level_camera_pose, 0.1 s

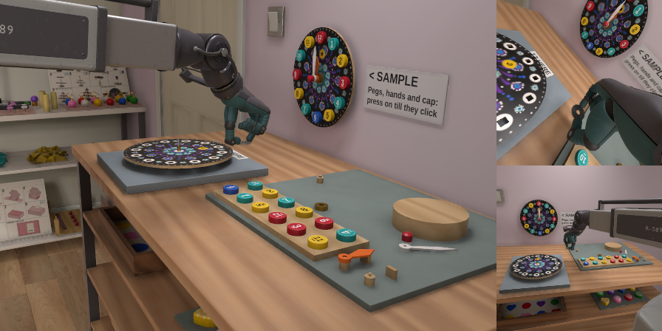R -4 260 1069, 1 100 0, 72 -1 69, 5, tips 17 29 104, 18 67 105, 7 32 71, -8 28 65, -17 31 57. Base. Camera 350, 1 27 96, 100 -2 0
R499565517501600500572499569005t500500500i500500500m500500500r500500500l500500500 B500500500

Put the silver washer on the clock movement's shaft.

R486564527500600500572500570000t501508497i501491496m500499501r500500499l501500501
